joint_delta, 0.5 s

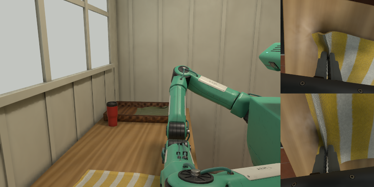R joints 114 23 -121 122 -81 62 0, 443 -65 37, 1 0 -100, 100 0 1, 5. L joints 100 35 -105 125 91 -77 -1, 437 103 36, 0 -1 -100, 100 0 0, 4. Torso joints 515. Base. Camera 441 799 585, 16 -96 -21, -99 -16 -1

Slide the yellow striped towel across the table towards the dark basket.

R548517539494573544463495 L543508544495570459482496 B500500500
